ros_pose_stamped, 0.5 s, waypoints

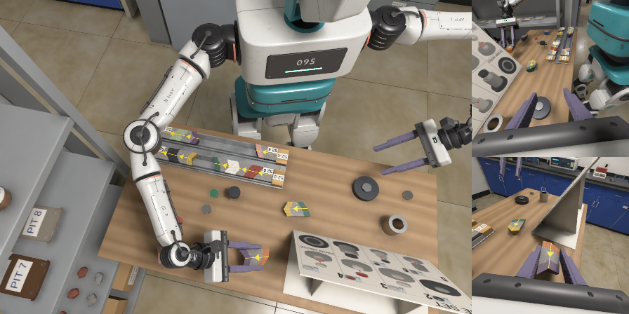R 585 -176 80, 5 79 -61, 100 -6 0, 47. L 349 245 131, 0 -77 -64, -100 -1 0, 68. Base. Camera 670 -229 1032, -39 3 -92, 11 99 -2
right_pose: {position: {x: 0.5850, y: -0.1759, z: 0.0801}, orientation: {x: -0.654, y: -0.615, z: -0.322, w: 0.300}}
right_gripper: {position: 0.0471}
left_pose: {position: {x: 0.3491, y: 0.2449, z: 0.1309}, orientation: {x: 0.642, y: -0.639, z: 0.300, w: 0.299}}
left_gripper: {position: 0.0681}
base: {forward: 0.0000, left: 0.0000, turn_left: 0.000}

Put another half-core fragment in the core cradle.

right_pose: {position: {x: 0.3993, y: -0.1135, z: 0.1131}, orientation: {x: -0.516, y: -0.660, z: -0.335, w: 0.431}}
right_gripper: {position: 0.0351}
left_pose: {position: {x: 0.3486, y: 0.2447, z: 0.1310}, orientation: {x: 0.643, y: -0.638, z: 0.300, w: 0.298}}
base: {forward: -0.0001, left: 0.0000, turn_left: 0.000}
